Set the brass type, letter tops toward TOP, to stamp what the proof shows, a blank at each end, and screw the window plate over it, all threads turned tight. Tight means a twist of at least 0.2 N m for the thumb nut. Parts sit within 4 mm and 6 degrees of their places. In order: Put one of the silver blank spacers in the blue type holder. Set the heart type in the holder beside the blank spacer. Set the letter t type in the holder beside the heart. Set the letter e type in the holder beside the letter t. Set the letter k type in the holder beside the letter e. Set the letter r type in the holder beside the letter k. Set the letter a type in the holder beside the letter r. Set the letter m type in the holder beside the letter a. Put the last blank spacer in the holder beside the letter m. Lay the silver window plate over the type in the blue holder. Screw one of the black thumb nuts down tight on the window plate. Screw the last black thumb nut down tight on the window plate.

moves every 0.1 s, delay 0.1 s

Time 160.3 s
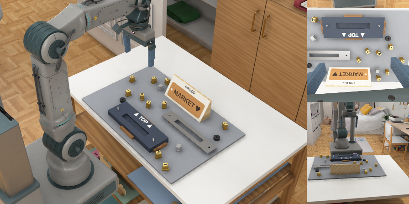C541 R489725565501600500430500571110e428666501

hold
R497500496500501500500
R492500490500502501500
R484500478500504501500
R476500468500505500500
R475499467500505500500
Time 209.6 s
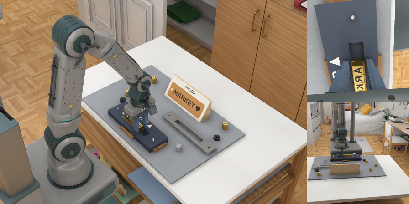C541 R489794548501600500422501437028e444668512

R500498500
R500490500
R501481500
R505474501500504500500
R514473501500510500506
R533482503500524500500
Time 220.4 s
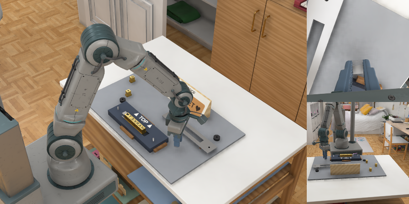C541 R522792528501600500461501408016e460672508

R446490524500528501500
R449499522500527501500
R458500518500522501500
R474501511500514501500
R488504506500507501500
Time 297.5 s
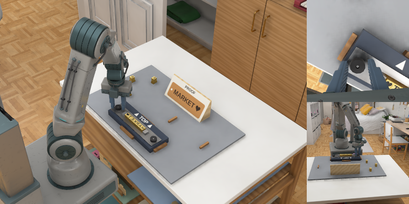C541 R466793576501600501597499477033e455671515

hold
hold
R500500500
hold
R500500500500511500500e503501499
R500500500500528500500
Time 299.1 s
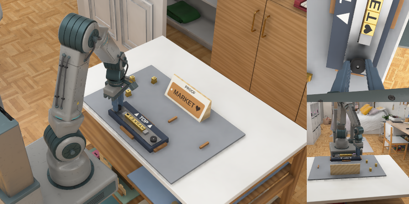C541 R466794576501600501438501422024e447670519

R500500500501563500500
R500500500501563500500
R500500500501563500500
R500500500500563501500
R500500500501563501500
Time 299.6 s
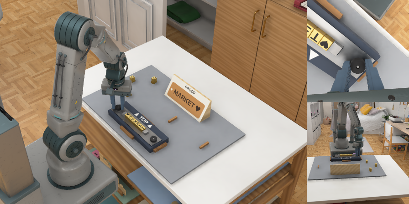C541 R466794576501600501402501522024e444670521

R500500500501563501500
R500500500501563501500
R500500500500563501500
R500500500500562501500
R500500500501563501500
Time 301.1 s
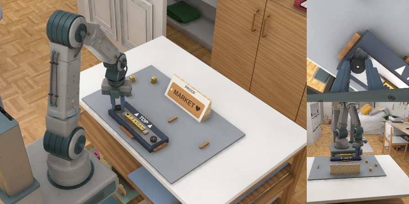C541 R466794576501600501599499486024e438669524

R500500500500512500500
R500500500500512500500
R500500500500512500500
R500500500500512500500e493500504
R500500500500512500500e486500508
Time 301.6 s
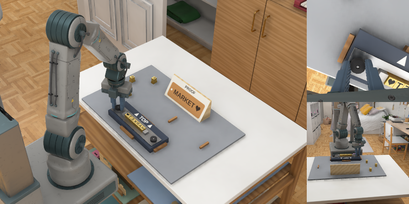C541 R466794576501600501593499464024e438669524

R500500500500512500500e482501510
R500501500500513500500e480502511
R500501500500515501500e478503513
R500501500500517501500e474505516
R500500500501517500500e472506517
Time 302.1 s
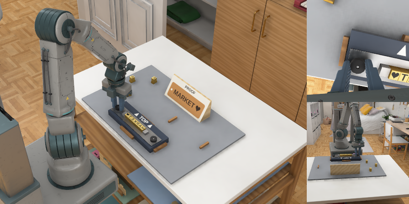C541 R466794576501600501582500443024e429670529

R500500501501513500500
hold
hold
R500500501500500500510
R500500501500500500509
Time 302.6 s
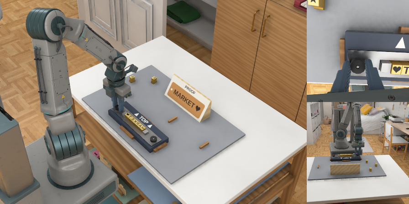C541 R466794576501600501573500431024e421672533

hold
hold
R500500499500499500500e498501501
R500500499500487500500e496502502
R500500500500470500500
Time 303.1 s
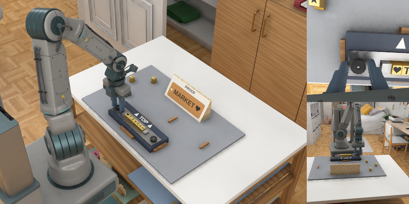C541 R466794576501600501574500433033e421672534

R500500500500454500500
R501500500500444500500
R500500499500439499500
R500500500500438499500
R500500500500438500500
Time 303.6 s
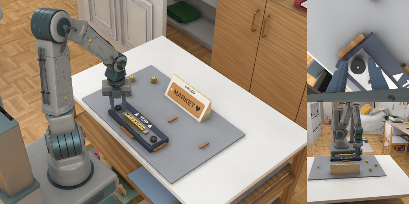C541 R466794576501600501599499516033e425671531

R500500500500438500500
R500500500500438500500
R500499499500438500500
R500500500500438499500
R500500500500438499500
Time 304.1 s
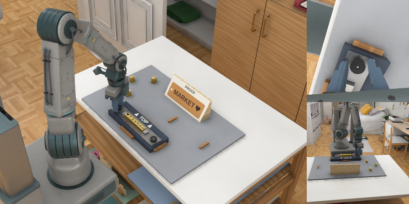C541 R466794576500600501530499595033e430670528

R500500500500438500500
R500500500499438500500
R500500500500439500500
R500500500500438499500
R500500499500438499500
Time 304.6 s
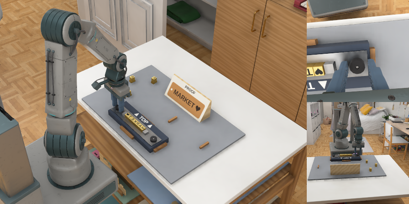C541 R466794576500600501429500570033e434670526

R500500499500438499500
R500500500500438500500
R500500500499438500500
R500500500499438499500
R500500500500438499500
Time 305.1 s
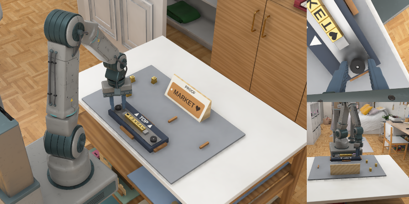C541 R466794576501600501405501468033e436670525

R501499500500438500500
R501500500500438500500
R500500500500438500500e500500500
R499500500500438499500
R499500500500438499500
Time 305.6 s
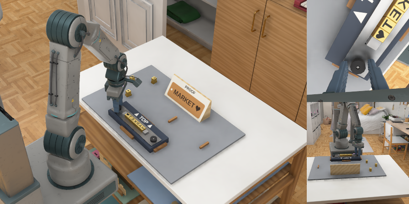C541 R466794576501600501486501401033e438669524

R501500500500438500500
R501500500500446500500
R500500500500458500500
R500500499500474500500
R500500500500489500500
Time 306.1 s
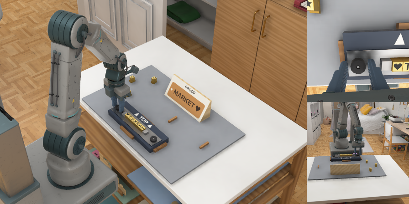C541 R466794576501600501570500429033e439669523

hold
hold
R500499500500500500467
hold
hold
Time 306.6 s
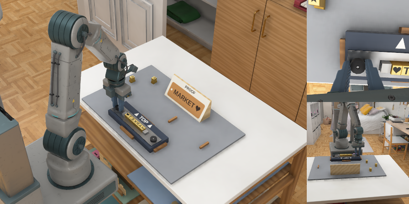C541 R466794576501600501574500432024e439669523

hold
R500500500500501500500
R500500500500512500500
R500500500500528500500
R500500500500544500500
R500500500500553500500
R500500500500557500500
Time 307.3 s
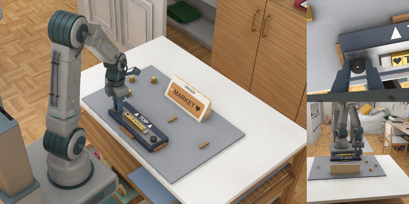C541 R466794576501600501546501411024e439669523

R500500500500559500500
R500500500501559500500
R500500500501559500500
R500500500501559501500
R500500500501559501500
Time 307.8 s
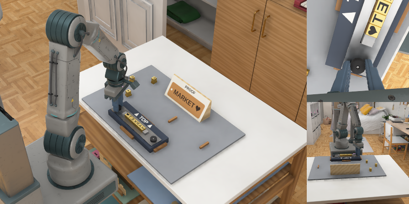C541 R466794576501600501447501415024e437670524

R500500500501559500500
R500500500500559500500
R500500500500559500500e493500504
R500500500500559500500
R500500500500559501500
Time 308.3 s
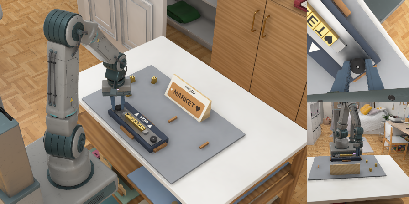C541 R466794576501600501400501504024e435670525

R500500500501559501500
R500500500501558501500
R500500500501559501500
R500500500500559501500
R500500500501559501500
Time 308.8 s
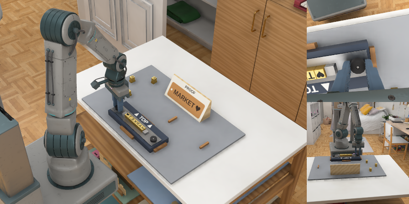C541 R466794576501600501453500588024e433670527

R500500500501559500500
R500500500501559500500
R500500500501559500500e491501504
R500500500501559501500
R500500500501558500500
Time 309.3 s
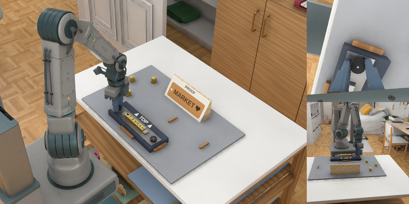C541 R466794576501600501553499585024e430670529

R500500500500558500500
R500500500500559500500
R500500500500559500500
R500500500501553500500
R500500500500542500500
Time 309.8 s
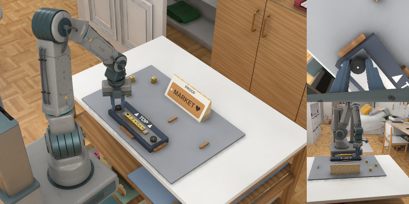C541 R466794576501600501600499499025e425671531

R500500500500525500500
R500500500500512500500
R500500500
hold
R500500500500501501511
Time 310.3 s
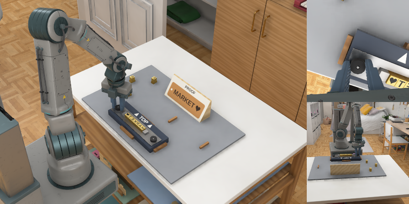C541 R466794576501600501591499460024e423671532

hold
hold
R499493499500500500500
R499483499500498500500
R496466497500493500500
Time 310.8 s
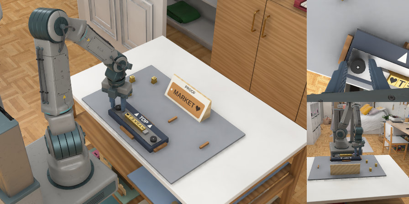C541 R466793576500600501591500459035e423671531

R493452495500486500500
R490447492500480500500
R490452489499477499500
R491466491499480499500
R493482494499485499500
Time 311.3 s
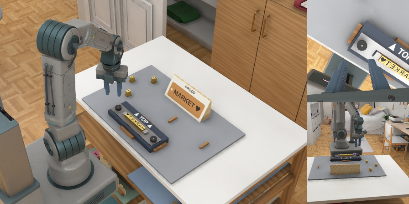C541 R462771573501600501599500484035e437667502

R496494497500492500500
hold
hold
hold
hold
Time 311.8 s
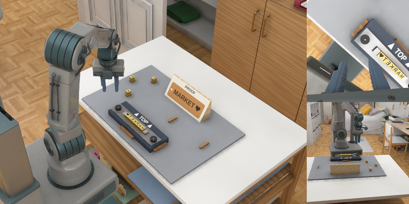C541 R460766571501600501600499497035e442667495

hold
hold
hold
hold
hold
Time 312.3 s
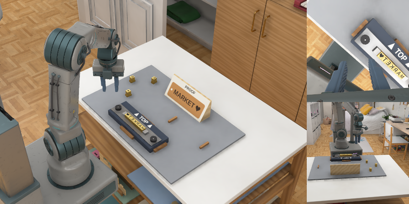C541 R460767572501600501600499497035e441667495

hold
hold
hold
hold
hold
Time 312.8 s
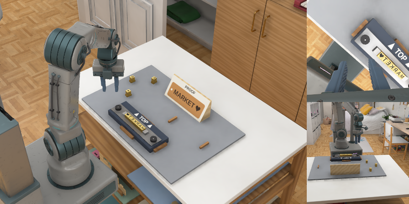C541 R460767572501600501600499497035e441667495

done
